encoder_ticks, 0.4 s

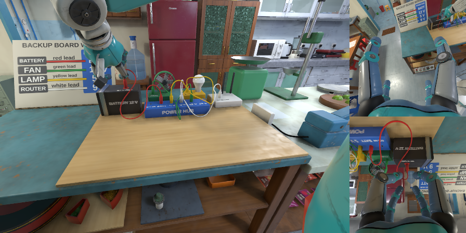R joints 90 47 -92 103 46 -91 72, 573 -240 192, 64 -44 -64, 77 31 56, 34, tips 0 -24 123, 24 0 123, 0 23 123, -23 0 123. L joints 5 74 51 132 -74 81 -51, 341 368 429, 72 -48 -50, -29 -86 42, 126, tips 0 73 123, 73 0 123, 0 -73 123, -73 0 123. Torso joints 470. Base. Head -44 28. Camera 142 -63 271, 64 -61 -47, -69 -72 0
3070,2581,1003,3225,2572,1010,2864,34,0,-24,123,24,0,123,0,23,123,-23,0,123,2102,2894,2625,3545,1203,2970,1473,126,0,73,123,73,0,123,0,-73,123,-73,0,123,470,0,0,2048,1548,2366

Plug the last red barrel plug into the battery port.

3076,2581,1009,3236,2580,997,2867,33,0,-23,123,24,0,124,0,23,123,-24,0,123,2102,2895,2625,3545,1203,2970,1473,126,0,73,123,73,0,123,0,-73,123,-73,0,123,470,0,0,2048,1550,2366
